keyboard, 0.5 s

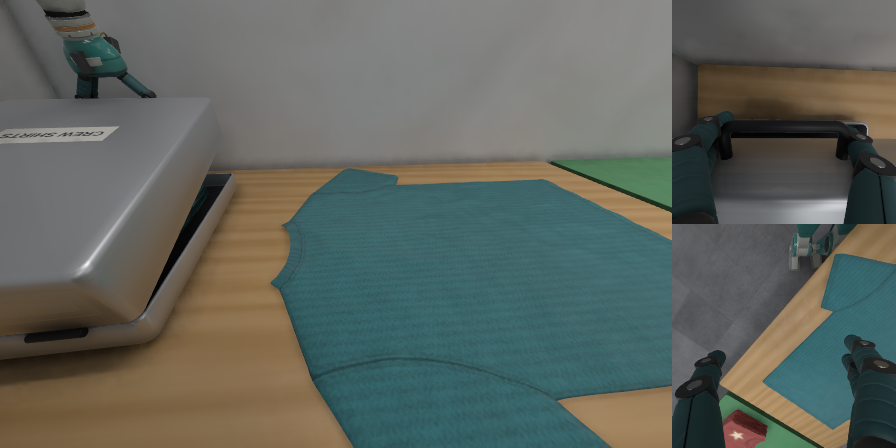R 341 -42 -17, 0 100 0, -77 0 64, 126, tips 0 -75 146, 12 74 147, -12 74 147. L -451 93 571, -4 96 29, 100 2 8, 121, tips 0 73 146, 12 -63 147, -12 -68 146. Base. Head 40 33. Camera 265, 0 55 84, 100 0 0

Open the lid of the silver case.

L> d1 r27 s10 i3 j1 x15
